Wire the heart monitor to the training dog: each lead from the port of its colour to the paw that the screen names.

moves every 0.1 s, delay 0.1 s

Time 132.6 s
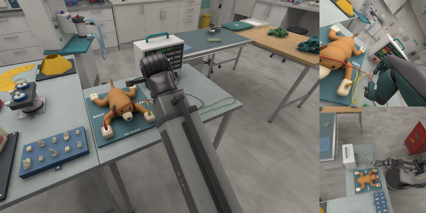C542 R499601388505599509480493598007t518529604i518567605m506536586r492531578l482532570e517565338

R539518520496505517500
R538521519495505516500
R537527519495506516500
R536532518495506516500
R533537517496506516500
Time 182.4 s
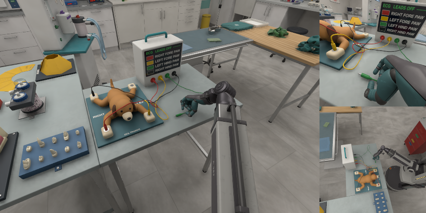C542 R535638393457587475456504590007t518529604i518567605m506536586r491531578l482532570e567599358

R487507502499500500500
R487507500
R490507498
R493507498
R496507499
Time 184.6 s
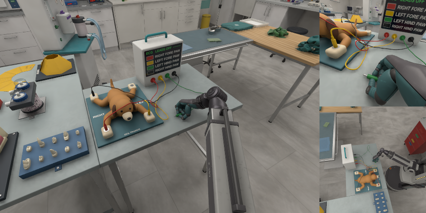C542 R528644393457587474456504589000t518536603i519558603m506536585r491531577l482532569e562604358

R500504501m500498496r500499496l502499496
Rm500498496r500499496l501499496
R500505501m500499496r500499496l501499496
Rm500499496r500499496l501499496
Rm500499496r500499496l501500497
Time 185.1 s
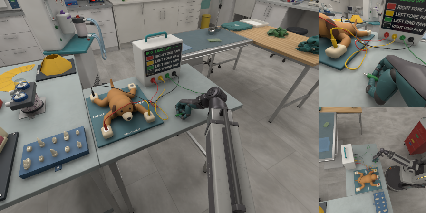C542 R528645393457587474455504589000t519536603i519557603m506533579r491530572l483530562e562604358

Rm500499496r500499496
Rm500499496r500499496l500501498
Rm501499496r500500496
hold
Rm500500497r500500496l500500499
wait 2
R500498501501500500500
R499492500503500499500
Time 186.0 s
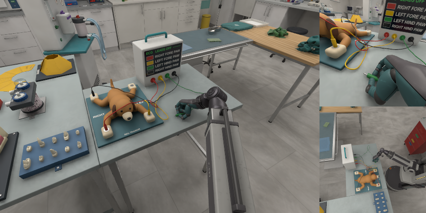C542 R528645393457587474456504589000t519537603i519557603m507532571r492528565l483531556e562604358

R499483500505499499500
R498477501507498499500t500506496i502493496m500501499r500501498
R494474506511496497500t500503498i501495498
R488474510514493496500
R483478514514491495500m500500501l501500501
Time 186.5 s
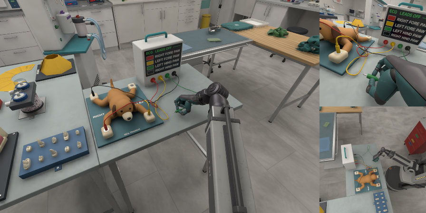C542 R526634395462591485451494587000t518537604i520558604m507533570r492529564l483531556e558595356

R480483516514490495500
R479488518514490495500t500504497i501493496
R478489518514490495500t500505496m500500499
R478491518514490495500t500506496i501492495
R479492517514490494500t500507496i502491494
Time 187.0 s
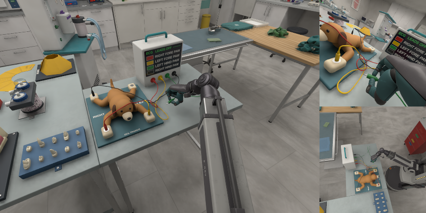C542 R516626404472596504435479573000t518537604i519558604m507533570r492529564l483531556e549590361

R479492517514490494500t500508495i502490493
R479493517514490494500
R479494517514490494500t501509495i502490494
R479494516515490494500
R480494516515491494500
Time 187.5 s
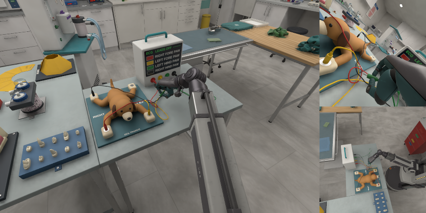C542 R504622414481595524420471552000t518537604i519557603m507533570r492529564l483531556e539588367

R480494516514491494500
R480494517514491494500
R479495517515491493500
R479495517515492493500
R478495517515492493500
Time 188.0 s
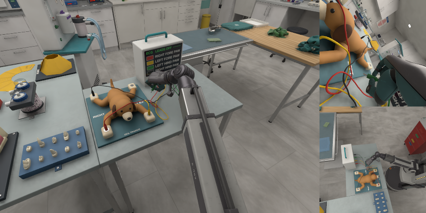C542 R493619423487588546409471530000t518537604i519557603m507533570r492529564l483531556e529587372

R479495517515492493500
R478495517515492493500
R478495518515492493500
R477495519515492493500
R476495519515493492500
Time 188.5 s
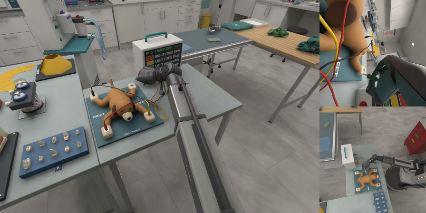C542 R482616432490575565403478510000t518537604i519557603m507533570r492529564l483531556e521587376

R474496520515493492500
R473497521514493492500
R472500522514493492500
R474507522513494492500
R477515519511494492500
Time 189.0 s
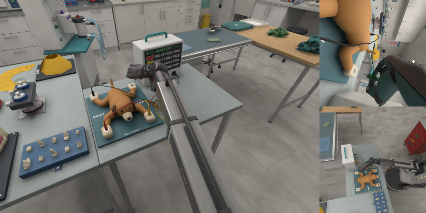C542 R467615445490556582401494492000t518537604i519557603m507533570r492529564l483531556e506590385

R486520511507496494500
R495520504504498496500t501507495i502492495
R501512501501499498500t500506496i501493496
R501505500t500503498i500496498
R501500500
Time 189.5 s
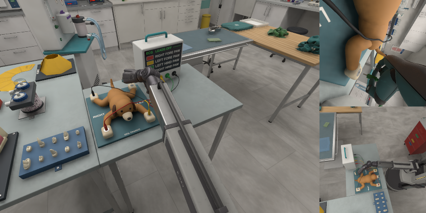C542 R461623449490549587401504486000t519537604i519558604m507533570r492529564l483531556e502596388

Rm500500501
Ri501495497
hold
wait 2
R502499500
hold
